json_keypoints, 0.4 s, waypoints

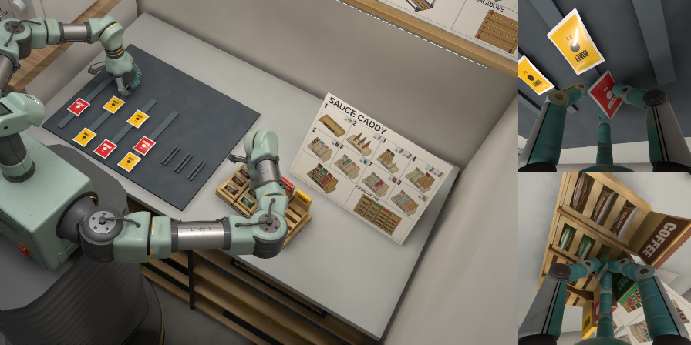R 548 -332 97, 18 -2 -98, 98 -13 18, 11, tips 0 -16 147, 10 8 145, -9 8 145. L 595 267 39, 1 -17 -98, -7 98 -17, 26, tips 0 22 146, 18 -11 146, -18 -10 147. Base. Camera -289 -754 1575, 48 26 -84, 58 -81 9
{"right": {"points": [526.0, -329.9, 215.4, 532.4, -329.8, 94.5, 563.0, -333.8, 100.2], "thumb": [0.0, -16.4, 146.7], "index": [10.2, 7.6, 145.4], "middle": [-9.1, 7.8, 144.7]}, "left": {"points": [593.8, 287.4, 156.7, 593.7, 289.2, 34.5, 596.9, 243.9, 42.6], "thumb": [0.0, 22.0, 146.4], "index": [18.0, -10.5, 146.4], "middle": [-17.6, -10.3, 146.6]}, "base": [0.0, 0.0, 0.000]}

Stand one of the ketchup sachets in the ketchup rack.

{"right": {"points": [525.9, -330.0, 214.8, 538.1, -330.7, 95.0, 557.6, -333.2, 98.6], "thumb": [0.0, -11.1, 144.4], "index": [7.8, 3.8, 143.9], "middle": [-6.8, 4.3, 143.2]}, "left": {"points": [593.7, 288.8, 157.0, 594.6, 277.9, 37.1, 596.0, 258.3, 40.6], "thumb": [0.0, 3.6, 140.2], "index": [-3.7, 2.0, 136.1], "middle": [4.4, 2.6, 136.2]}, "base": [0.0, 0.2, 0.001]}
